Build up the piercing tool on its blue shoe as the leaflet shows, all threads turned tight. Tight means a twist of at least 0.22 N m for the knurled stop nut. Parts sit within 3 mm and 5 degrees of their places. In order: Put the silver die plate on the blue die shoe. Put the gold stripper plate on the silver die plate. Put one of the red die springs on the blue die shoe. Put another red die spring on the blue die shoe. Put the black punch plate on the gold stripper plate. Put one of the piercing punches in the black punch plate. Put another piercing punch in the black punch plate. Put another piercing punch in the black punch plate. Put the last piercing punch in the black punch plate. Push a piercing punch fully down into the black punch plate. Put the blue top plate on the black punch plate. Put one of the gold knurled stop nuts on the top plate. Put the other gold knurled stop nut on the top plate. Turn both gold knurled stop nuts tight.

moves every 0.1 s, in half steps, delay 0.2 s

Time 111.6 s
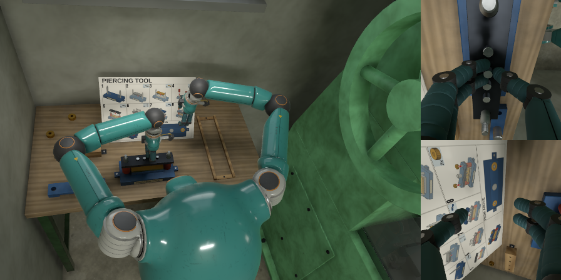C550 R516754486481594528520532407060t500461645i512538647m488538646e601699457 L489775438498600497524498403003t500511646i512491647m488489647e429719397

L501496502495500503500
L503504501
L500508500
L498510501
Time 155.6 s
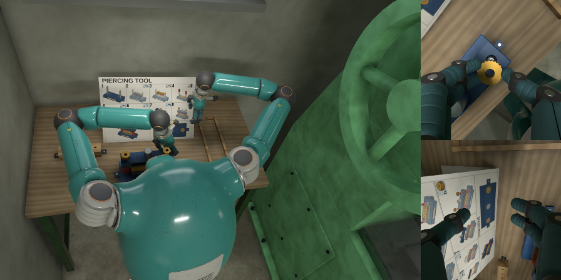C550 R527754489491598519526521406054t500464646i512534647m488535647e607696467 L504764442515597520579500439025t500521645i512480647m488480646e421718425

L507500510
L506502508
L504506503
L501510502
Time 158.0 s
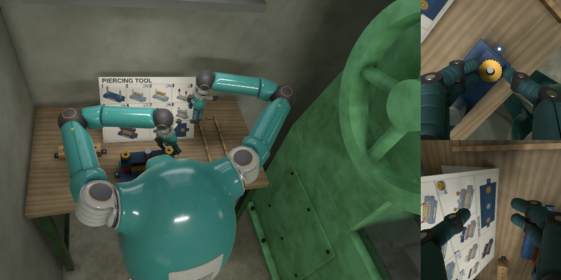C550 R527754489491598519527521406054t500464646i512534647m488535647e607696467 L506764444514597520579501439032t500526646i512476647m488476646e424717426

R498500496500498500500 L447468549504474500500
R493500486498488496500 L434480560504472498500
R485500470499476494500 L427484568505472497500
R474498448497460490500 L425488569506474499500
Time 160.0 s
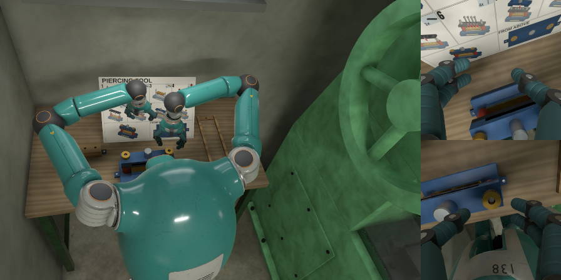C550 R506756444501600500600499504054t500464646i512534647m488535647e573698477 L474754473504594534599501484054t500536646i512465647m488466647e409713417

R501528502t500505500i500494500m500495500
R501536502t500505500m500495500
R499538503t500505500i500494500m500495500
R500534500t500505500i500494500m500495500
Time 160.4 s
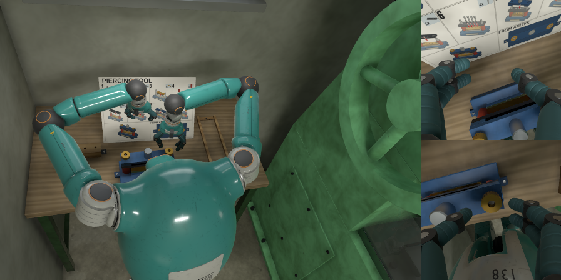C550 R506759445500600500600500504047t500467646i512530647m488532647e573700478 L474754473504594534599501484054t500536646i512465647m488466647e409713416

R500528500t500505500i500494500m500495500
R500516500t500505500i500494500m500495500
Rt500505500i500494500m500495500
Rt500505500i500494500m500495500
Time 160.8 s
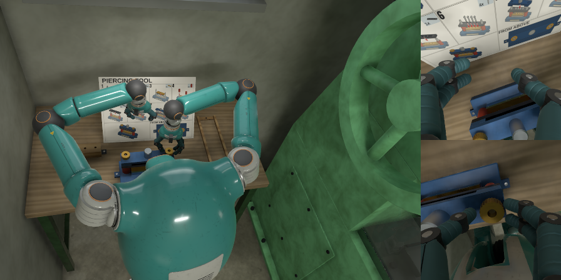C550 R506766445500600500600500504035t500473646i512524647m488526647e573704479 L474754473504594534599501484054t500536646i512465647m488466647e409713416

Rt500505500i500499499m500495500
Rt500501500m500495500
Rt500504498i500494498m500497499
Rt500510496i500488497m500493497
Rt500513495i500487496m500491496
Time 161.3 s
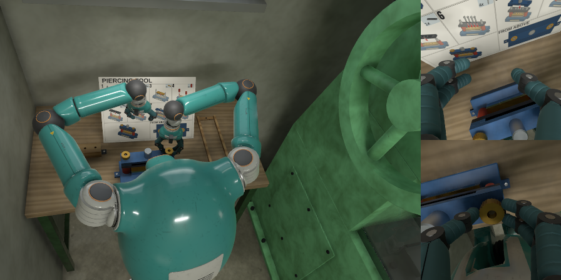C550 R506766445500600500600500504028t500477646i512521647m488522647e573705479 L474754473504594534599501484054t500536646i512465647m488466647e409713416

Rm500491497
Rt500512496i500489497
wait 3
R497498499
hold
Rt500513496i500488496m500490497
Rt500514495i500487495m500489496 L499500498
Rt500516494i500485495m500487496
L498500492
Rt500516494 L495498480496500502500
L489498461490502503500
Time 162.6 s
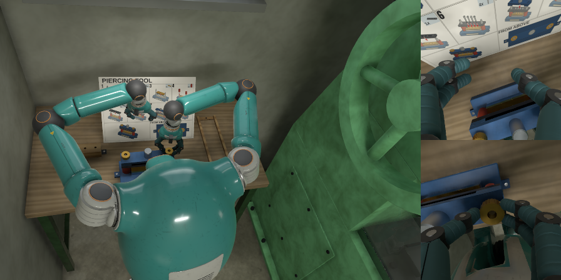C550 R506767445500600500600500504025t500478645i512520647m488521646e572705479 L474754473504594534599501484054t500536646i512465647m488466647e409713416

L484496441486506503500
L477496424484508504500
L476496416481508503500
L476496413479508504500
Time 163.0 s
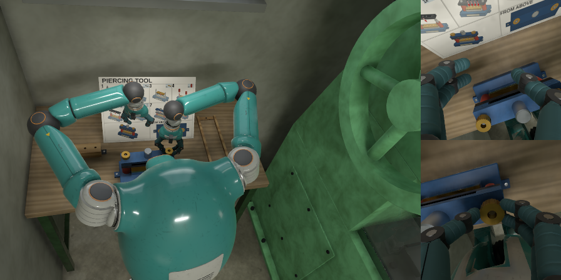C550 R506767445500600500600500504025t500478645i512520647m488521646e572705479 L472753463503596526598502481054t500536646i512465647m488466647e406712414

L476496412478508505500
L477500415478510505500
L479508423479510504500
L484516445481508503500
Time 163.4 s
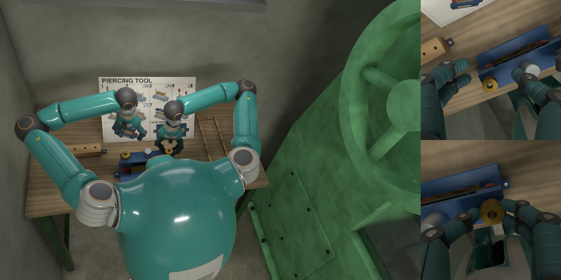C550 R506767445500600500600500504025t500478645i512520647m488521646e572705479 L466753444501599512597502475054t500536646i512465647m488466647e400710408

L493522472487504500500
L498522492493502499500
L499512498
hold
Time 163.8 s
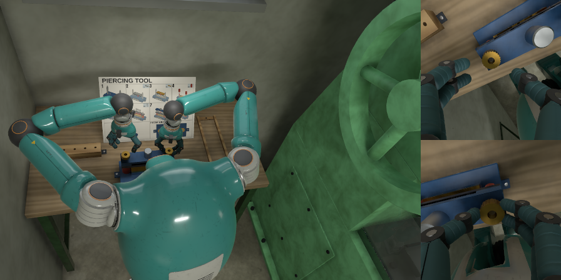C550 R506767445500600500600500504025t500478645i512520647m488521646e572705479 L464756433501600501595500470054t500536646i512465647m488466647e396712404

hold
L501512502499500503500t500495500i500505500m500505500
L503526501
L503536501t500495500i500505500m500505500
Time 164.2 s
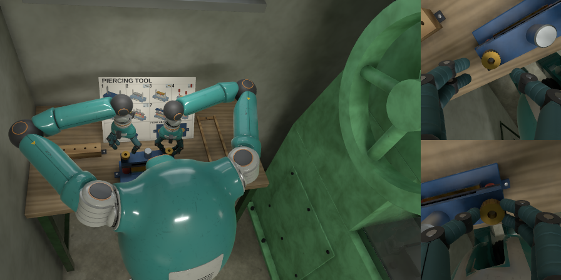C550 R506767445500600500600500504025t500478645i512520647m488521646e572705479 L464757433500600500595500470054t500536646i512465647m488466647e396713404

L502540499t500495500i500506500m500505500
L502538499t500495500i500506500m500505500
L500528500t500494500i500506500m500505500
L500516500t500494500i500506500m500505500
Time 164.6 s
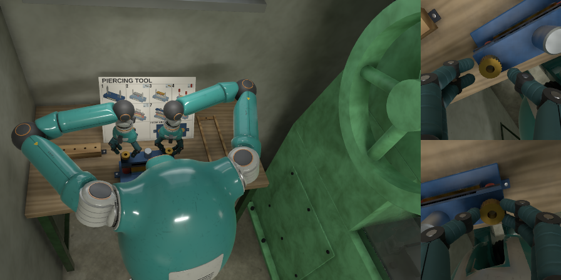C550 R506767445500600500600500504025t500478645i512520647m488521646e572705479 L464765433499600500595500470041t500530646i512471647m488472647e397717405

Lt500494500i500506500m500505500
Lt500494500i500506500m500505500
Lt500497500i500506500m500505500
Lt500498499i500502499m500501500
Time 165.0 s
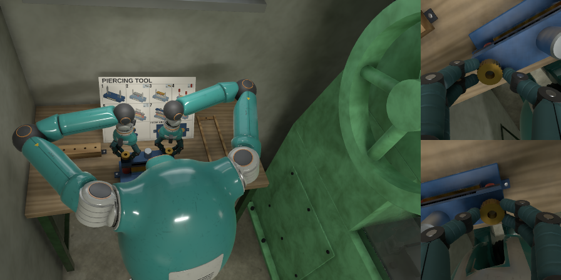C550 R506767445500600500600500504025t500478645i512520647m488521646e572705479 L464768433499600500595500470029t500523646i512478647m488477647e397719405

Lt500492497i500506497m500505498
Lt500485495i500511496m500510497
Lt500481492i500514495m500513495
Lt500482493
Lt500482493m500513496
Li500514495
hold
L497498499
L497496499
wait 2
R499498498501504502500t500519492i500483494m500484494 L497498499500502500500t500479492i500516495m500515495
R500498500500510500500t500520492i500482494m500483494 L497498499500508500500t500479491i500517494m500516494
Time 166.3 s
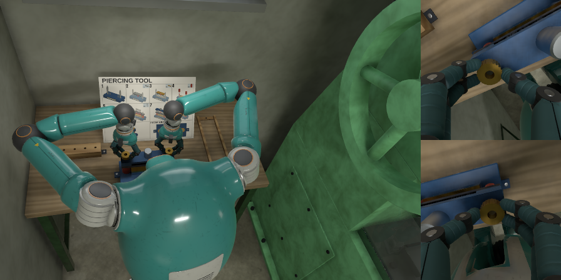C550 R506767445500600500600500504025t500478645i512520647m488521646e572705479 L464768433500600500595500470024t500521645i512480646m488479646e397719405

R498498501500522500500e502490499 L497500499500522500500
R497498499500538500500 L497500499500538500500
R498498501500570500500 L497500499500568500500t500478491
R498498501500598500500 L497500499500596500500
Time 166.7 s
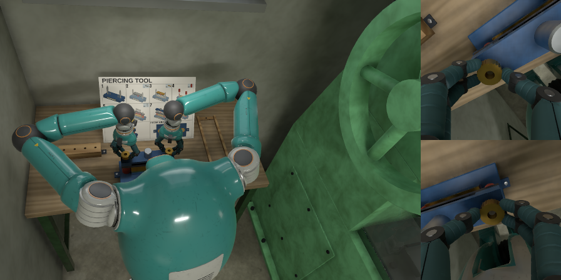C550 R506767445500600500600500492025t500479645i512519647m488521646e572704479 L464768433500600500591500459024t500521645i512480646m488480646e397719404

R498498501500612500500e503484496 L497500499500610500500
R498498501500616500500 L497500499502614499500
R498498501502616499500 L497500499502612499500
R498498501502616499500 L497500499500612500500e500496500
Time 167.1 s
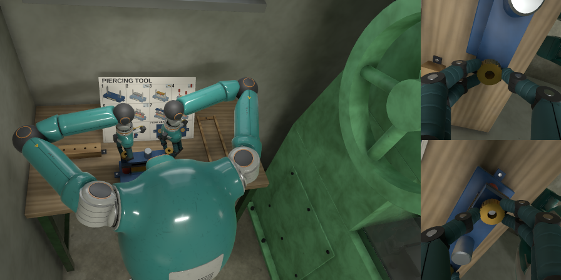C550 R506767445500600499570499429025t500479645i512520647m488521646e573702478 L464768433500600500542500409024t500521645i512480646m488480646e397720404

R498498501500614500500 L498500501501612502500
R498498501501616502500 L496500502500614500500
R498498501502616499500e498482496 L498500501500612500500
R498498501502616499500 L498500501502612499500
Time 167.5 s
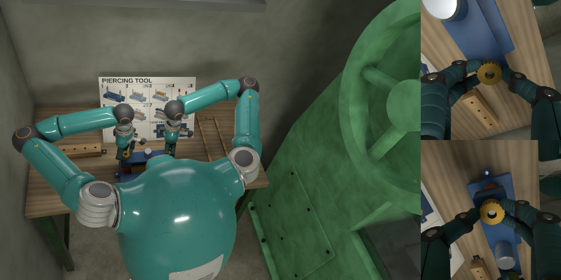C550 R507767445500600499492499400025t500479645i512520647m488521646e573700478 L464768433499600500460500408024t500521645i512480646m488480646e397720404

R496498502502616499500 L498500501502614499500
R498498501502618499500e498482496 L498500501500614500500
R498498501502618499500 L499498503500614500500
R498498501502616499500 L499498503500614500500
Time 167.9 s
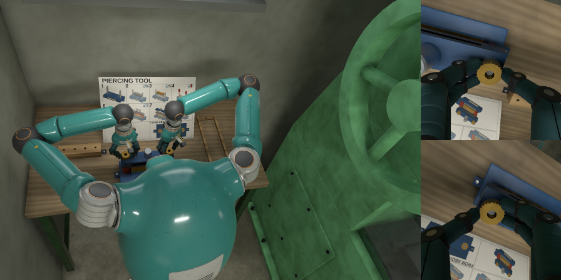C550 R507767445500600499420500440025t500478645i512519647m488521646e573697477 L464768433500600500405500468024t500521645i512480646m488480646e396721404

R499498503502614499500 L499498503502612499500
R499498503502616499500e500482496 L501498502502612499500
R499498503502616499500 L501498502500612500500
R499498503502616499500 L501498502500614500500
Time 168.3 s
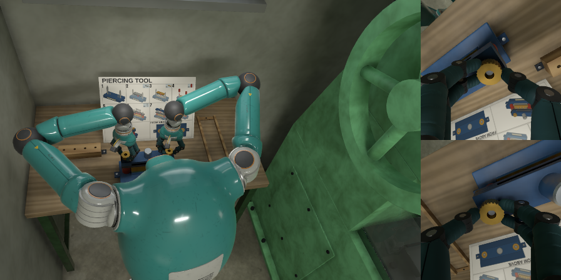C550 R506767444500600499402500521025t500478645i512519647m488521646e573694477 L464768434500600500413500549024t500521645i512480646m488479646e397722404

R499498503502618499500e497482495 L501498502500614500500
R499498503502618499500 L500498500500614500500
R501498502502614499500 L500498500502612499500
R501498502500614500500e499480494 L502498499502612499500
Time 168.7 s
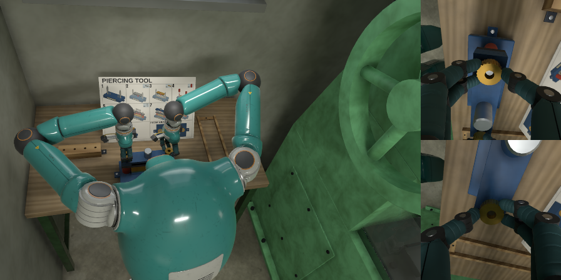C550 R506767444500600500453500588025t500478645i512519647m488521646e572691476 L464768434500600499479500598024t500521645i512480646m488479646e397723405

R501498502500614500500 L502498499500612500500e501494502
R501498502501612497500 L499498498500610500500
R500498500501598497500 L499498498502594499500
R500498500500574500500 L499498498500572500500
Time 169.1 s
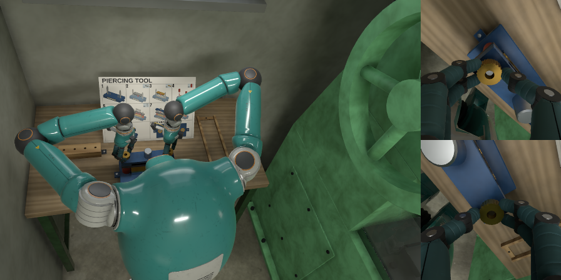C550 R506767445499600500535500594025t500478645i512519647m488521646e571687474 L464768434500600499559501581024t500521645i512480646m488480646e397724405

R500498500500542500500 L499498498501542502500
hold
R500498500500502500500
hold
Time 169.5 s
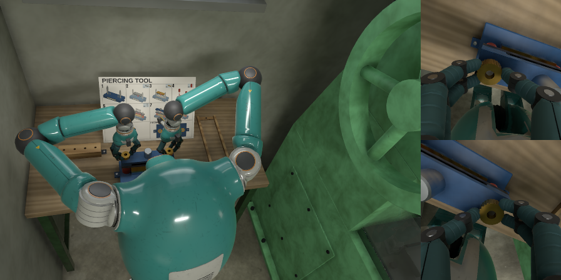C550 R506767445500600500573500569025t500478645i512519647m488521646e571685474 L464768434499600500588501548024t500521645i512480646m488480646e397723405

R500498500500498500500t500516494i500488496m500488496 Lt500483494i500512496m500512496
R500498500500492500500t500506498i500496499m500496499 L497498499500492500500t500494498i500504499m500504499
R500498500500484500500t500499500i500501500m500501500 L497498499500482500500t500501500i500499500m500499500
R500498500500466500500t500498500i500502500m500502500 L500498500500466500500t500502500i500498500m500498500
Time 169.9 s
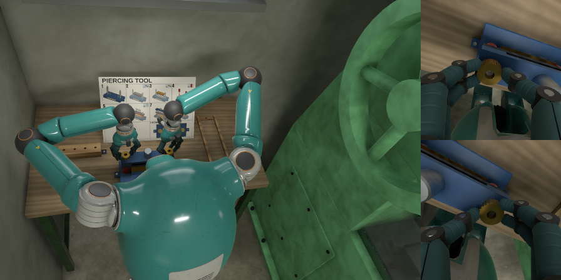C550 R506767445500600500572500569025t500478645i512519647m488521646e571685474 L464768434499600500588501548024t500521646i512480647m488480646e397723405

R499498498500446500500t500497500i500503500m500503500 L500498500499448498500t500502500i500496500m500497500e498490501
R501500497498418501500t500497500i500503500m500504500 L500500500499422498500t500502500m500497500e495470498
R502502499498394501500t500498500 L498500501498402501500i500497500m500497500
R503500501500382500500t500500499e504512503 L498498501498392501500t500502500m500499500
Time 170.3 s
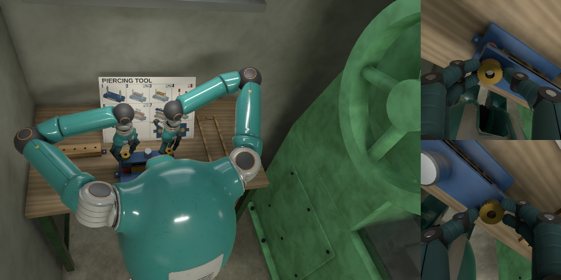C550 R506767445500600500547500588031t500475646i512522647m488523647e571686474 L464768434500600500569500572031t500524646i512477647m488477646e397722405

R502500499500380500500t500501500i500503500m500500499 L500502500500388500500
R500498500500382500500t500501500i500503499m500499500 L500500500500388500500
R500500500498384501500t500499500i500502499 L499502498500390500500
R501500502498384501500t500499500m500500501e504512504 L498500501500390500500
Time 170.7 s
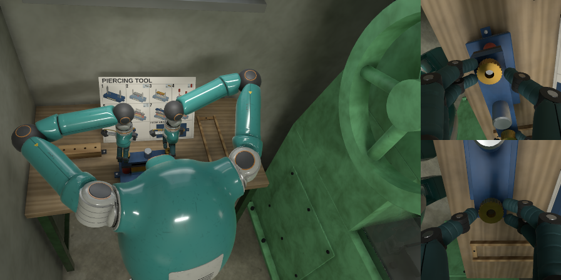C550 R506767444500600500462500593034t500474645i512524647m488525646e572689475 L464768434499600500495500600034t500526646i512475647m488475647e397718404

R501500502499380503500 L498498501500388500500
R501500502501382502500 L499498498498390501500m500499500
R500500500500380500500 L499500498498388501500
R500500500500382500500e499510503 L500500500500390500500
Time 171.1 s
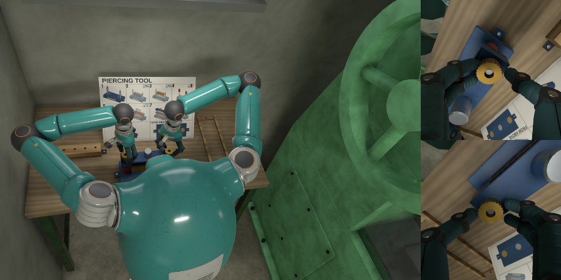C550 R506767445499600499405500531035t500473645i512526646m488525647e573693476 L464768434499600500423499564035t500527646i512475647m488475647e396718404

R498500501500382500500 L500500500500390500500
R498498501500382500500 L501498497500390500500e499488498
R500500500498382501500 L501500497500390500500
R500500500498382501500 L502500499500388500500
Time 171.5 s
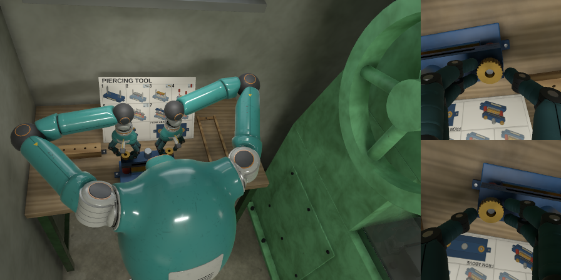C550 R506767445500600500416500446035t500473645i512526646m488525647e573696477 L464768434499600500401499487035t500527646i512475647m488474647e396717404

R499500503500380500500e499510503 L500500500500388500500
R498500501501382502500 L500498500500390500500
R497500499501382502500 L500500500500390500500
R499500498500382500500e497510504 L502500499500390500500
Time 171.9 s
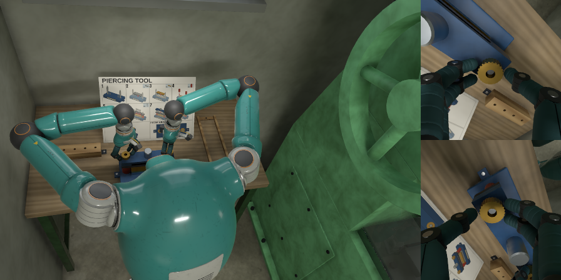C550 R506767445500600500489500401035t500473645i512526646m488525647e573699478 L464768433499600500443499418035t500527646i512475647m488474647e396716404

R500500500500382500500 L502500499500388500500
R500500500500382500500 L502500499499388498500
R499500498500382500500e498508501 L501500502500390500500
R497500499498380501500 L501500502500388500500
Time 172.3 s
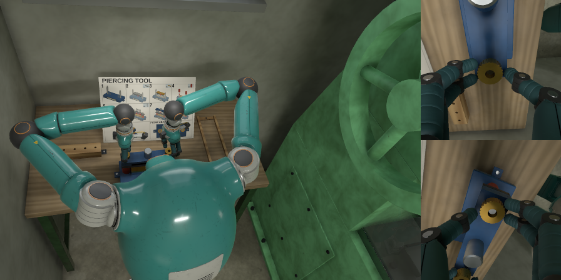C550 R506767445500600500569500428035t500473645i512526646m488525647e573702478 L464768433499600500521500402035t500527646i512475647m488474647e396715404

R500500500498386501500 L503500501500390500500
R500500500500402500500 L500500500500390500500
R500500500500422500500 L501500502500390500500
R499500498500456500500 L500500500500406500500e500488500
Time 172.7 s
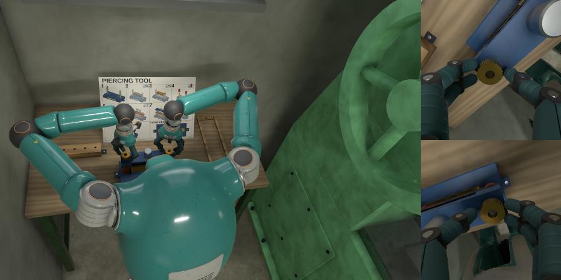C550 R506767445500600499600500505035t500473645i512526646m488525647e573704479 L464768433500600500586500450035t500527646i512475647m488474647e396714404

L500500500500428500500
L500498500500460500500
hold
L500500500500498500500
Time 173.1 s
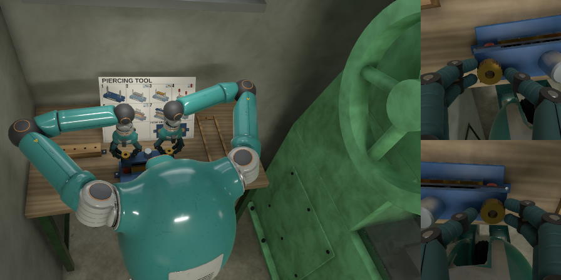C550 R506767445500600500595500532035t500473645i512526646m488525647e572706479 L464768434499600500600501510035t500527646i512475647m488474647e396712404

hold
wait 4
R503500501
hold
R500500500
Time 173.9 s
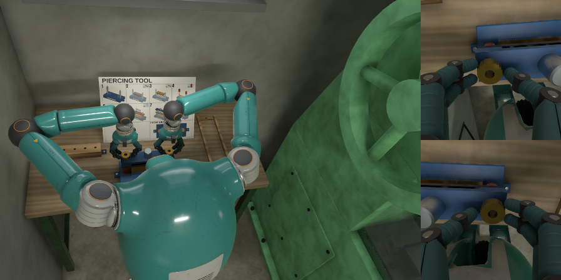C550 R506767445500600500595500532035t500473645i512526646m488525647e572706479 L464768433499600500599500512035t500527646i512475647m488474647e396712404

hold
L500502500
Rt500505500i500495500m500494499 L500502500500502500500t500494500i500506500m500505500
R500500500500504500500 L500500500500504500500
R500500500500514500500m500494500e502492499 L500500500500514500500t500494500m500505500
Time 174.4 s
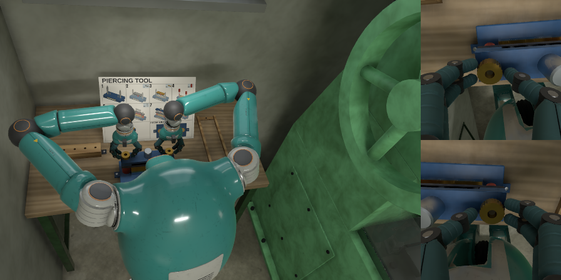C550 R506767445500600500595500532035t500473645i512526646m488525647e573706479 L464768434499600500599500512035t500527646i512475647m488474647e396712404

R500500500500528500500t500499500i500495500m500500499 L500500500500528500500t500499500i500501500m500505500
R500500500500552500500t500504499i500498499m500497499 L500500500500552500500t500494498i500505498m500503499
R500502500500584500500t500513496i500492498m500490497 L500500500500584500500t500486495i500511496m500509497
R500500500500604500500t500520492i500488495m500485495 L502500499500606500500t500478491i500517494m500514495
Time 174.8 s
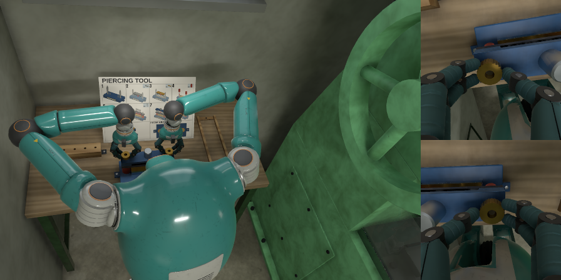C550 R506767445500600500598500521029t500476646i512521647m488522647e573705479 L464768433499600500600501501027t500523646i512478647m488478647e396712404

R500500500500610500500t500521491i500485494m500482494e501484497 L500500500500612500500t500477490i500517494m500515494
R500500500502610499500t500520492 L500498500502612499500i500518494m500516494
R500500500502612499500i500485495m500482494 L500498500502612499500
R500500500500612500500 L498498501500612500500
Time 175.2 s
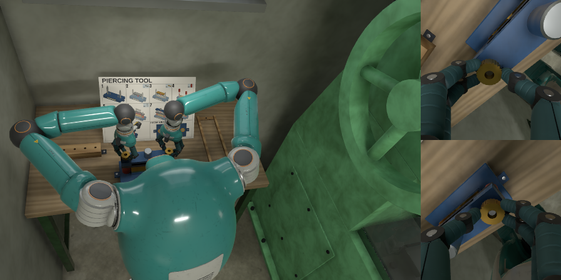C550 R506767445500600499588500452025t500479645i512520646m488522646e573703478 L464769433499600499576500435024t500521645i512480646m488479646e396714404

R500498500500612500500 L498498501500612500500i500517494e499498498
R498500501500612500500 L498498501502614499500
R498500501500612500500t500517493i500487496m500484495e500482496 L499498503502614499500
R498498501502612499500t500519492i500486495m500483494 L501498502500612500500
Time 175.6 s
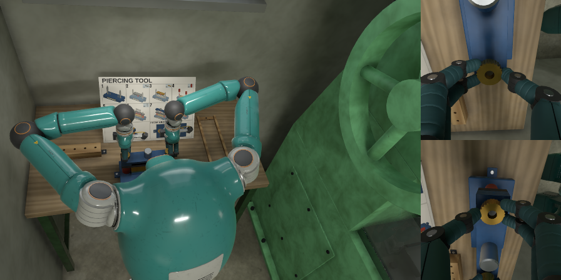C550 R506767445500600500524500403025t500479645i512520646m488522646e573701478 L464769433499600500503500400024t500521645i512480646m488480646e396715404

R498500501502612499500t500520492i500485495m500482494 L501498502500614500500
R498500501500612500500 L501498502500614500500
R498498501500612500500 L501498502500612500500
R498500501502612499500e497482495 L501498502500612500500
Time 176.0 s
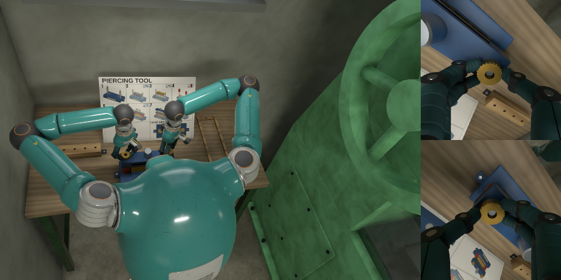C550 R507767445500600500444500417025t500479645i512520646m488521646e573698477 L464769433499600500427500432024t500521645i512480646m488480646e396716404

R498500501502612499500 L501498502500614500500
R499500503502612499500 L503498501500614500500
R499500503502612499500 L503498501500612500500
R499500503502612499500e498482496 L503498501500612500500
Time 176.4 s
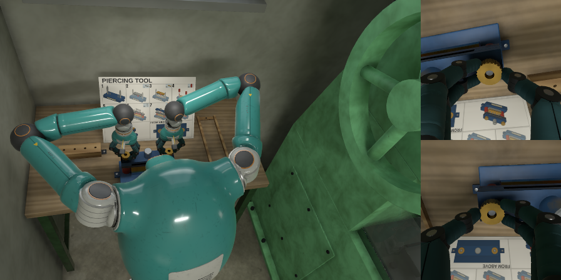C550 R507767444500600499401500485025t500479645i512520646m488521646e573695477 L464769433499600500400499509024t500521645i512480646m488480646e396717404

R499500503502612499500 L503498501500614500500e499498503
R499500503502612499500 L503498501500614500500
R501500502500612500500 L503498501500612500500
R501500502500612500500 L503498501500612500500
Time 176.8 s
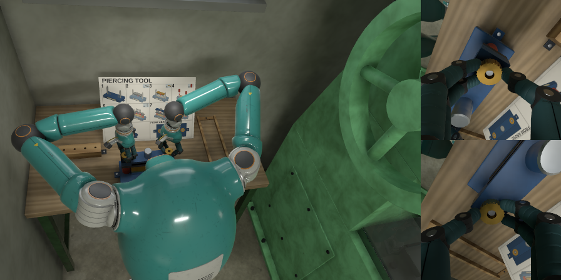C550 R506767444500600500423500564025t500478645i512519646m488521646e572692476 L464769434499600500441500580024t500521645i512480646m488480646e397718404

R501500502502612499500e497480495 L502498499500614500500
R501500502501612497500 L502498499500614500500
R501500502499612498500 L502498499500614500500
R501500502500602500500 L502498499502602499500
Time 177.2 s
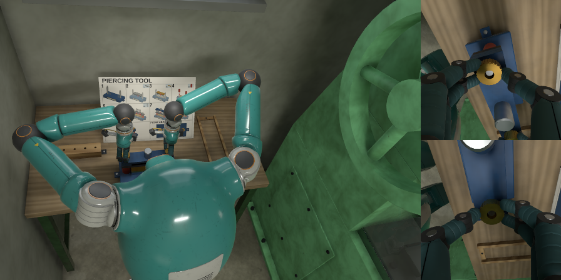C550 R506767444499600500495500600025t500479645i512519646m488521646e572689475 L464769434499600500520500598024t500521645i512480647m488480646e397719405

R503500501502584499500e499484494 L502498499502584499500e498496496
R503500501502558499500t500518493i500488496m500485495 L502498499500558500500
R502500499500526500500t500515494i500490497m500487496 L500498500500528500500
Rt500518493i500489496m500486495
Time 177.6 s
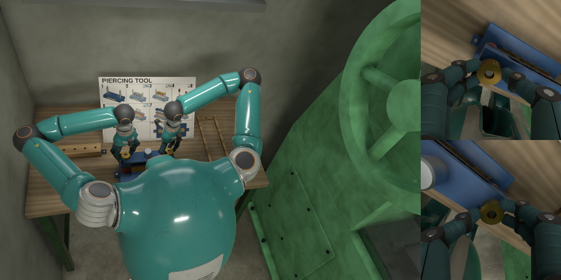C550 R506767445500600500564500577025t500479645i512519646m488521646e571687474 L464769434499600500581500558024t500520645i512480647m488480646e397720405

Rt500520492i500487496m500484495
Rt500521491i500486495m500483494
hold
hold
L500496500
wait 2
R502498499500492500500t500511497i500493498m500491498 L500496500500492500500t500489496i500509497m500508497
R502500499500482500500t500500501i500499500m500499500 L500496500500484500500t500501500i500501500m500501500
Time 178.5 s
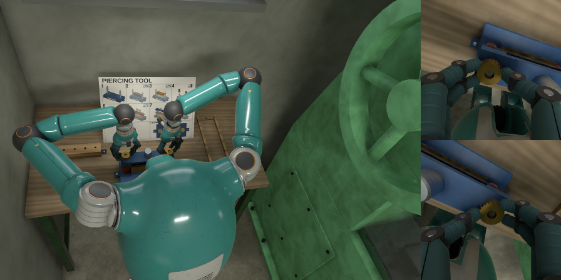C550 R506767445500600500572500569025t500479645i512519646m488521646e571686474 L464769434499600500588500548024t500521645i512480647m488480646e397720405

R502500499500466500500t500499500i500501500m500501500 L500496500500468500500t500501500i500498500m500499500
R502500499500446500500t500498500i500503500m500503500 L500498500500448500500t500502500i500497500m500497500
R502500499498418501500t500498499 L500498500500422500500t500503500i500496500m500496500
R500500500498394501500 L500500500498402501500
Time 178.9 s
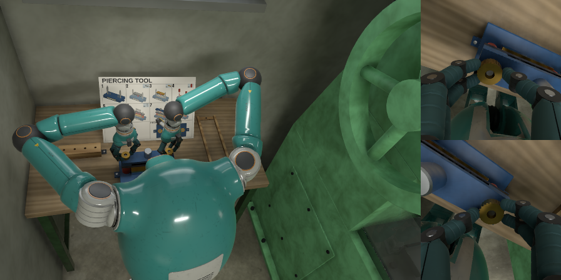C550 R506767445500600500562500578028t500476646i512521646m488522647e571686474 L464769434499600500581500559027t500523646i512479647m488478647e397719404

R500500500500384500500e502510504 L500500500497392499500
R501500502500382500500 L500500500500390500500t500502500m500500499
R500498500500382500500i500502500m500501500 L497500499500388500500m500501500
R500500500498382501500 L500502500500390500500m500500501
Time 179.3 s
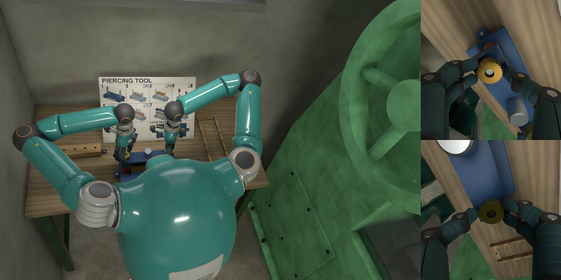C550 R506767445500600500495500600032t500475645i512523646m488524647e572690475 L464768434500600500526501597034t500526646i512475647m488475647e397719405

R501500502498382501500e504512504 L500500500500390500500m500500501
R501500502499382503500t500499500i500501500 L500500500500390500500
R501500502501380502500i500501500 L497500499498388501500
R500500500500382500500 L499500498498390501500
